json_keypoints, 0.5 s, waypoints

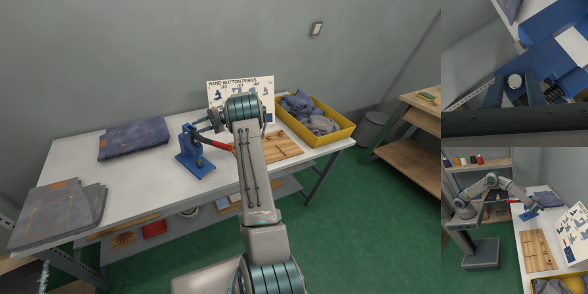R 693 17 216, 13 95 -30, -45 -22 -87, 31. Base. Head -18 43. Camera 2 125 745, 69 -22 -69, -31 -95 0
{"arm": {"points": [677.8, -96.2, 252.0, 704.6, 22.8, 238.2, 681.7, 11.7, 193.6]}, "base": [0.0, 0.0, 0.000], "head": [-0.313, 0.756]}

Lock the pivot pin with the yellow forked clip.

{"arm": {"points": [680.4, -127.9, 261.5, 707.4, -9.4, 244.2, 684.9, -21.9, 199.9]}}
